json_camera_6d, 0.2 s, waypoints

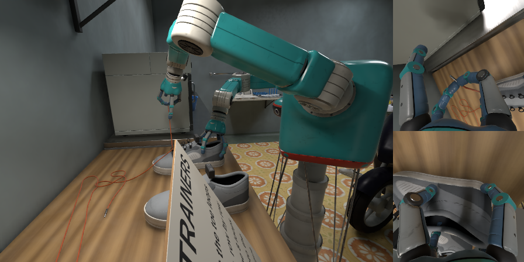R 55 82 759, -23 97 -1, 81 18 -56, 91, tips 0 -57 123, 59 0 124, 0 48 123, -54 0 123. L -123 -112 821, -26 70 67, 94 3 34, 0, tips 0 6 111, 75 0 122, 0 -7 111, -76 0 121. Base. Camera 364, -3 -95 -30
{"right": {"position": [0.055, 0.082, 0.759], "rotation": [0.538, 0.136, 0.832, 0.811, 0.185, -0.555], "gripper": 0.091, "thumb": [0.000, -0.057, 0.123], "index": [0.059, 0.000, 0.124], "middle": [0.000, 0.048, 0.123], "ring": [-0.054, 0.000, 0.123]}, "left": {"position": [-0.123, -0.112, 0.821], "rotation": [-0.215, -0.718, 0.662, 0.941, 0.029, 0.337], "gripper": 0.000, "thumb": [0.000, 0.006, 0.111], "index": [0.075, 0.000, 0.122], "middle": [0.000, -0.007, 0.111], "ring": [-0.076, 0.000, 0.121]}, "base": [0.000, 0.000, 0.000]}

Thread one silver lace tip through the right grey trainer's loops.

{"right": {"position": [0.055, 0.083, 0.759], "rotation": [0.540, 0.140, 0.830, 0.811, 0.176, -0.557], "gripper": 0.077, "thumb": [0.000, -0.019, 0.118], "index": [0.012, -0.008, 0.115], "middle": [0.000, 0.007, 0.111], "ring": [-0.006, -0.008, 0.110]}, "left": {"position": [-0.129, -0.167, 0.824], "rotation": [-0.183, -0.810, 0.557, 0.903, 0.087, 0.421], "gripper": 0.000, "thumb": [0.000, -0.002, 0.105], "index": [0.075, 0.000, 0.121], "middle": [0.000, 0.006, 0.101], "ring": [-0.076, 0.000, 0.121]}, "base": [0.000, 0.000, 0.000]}
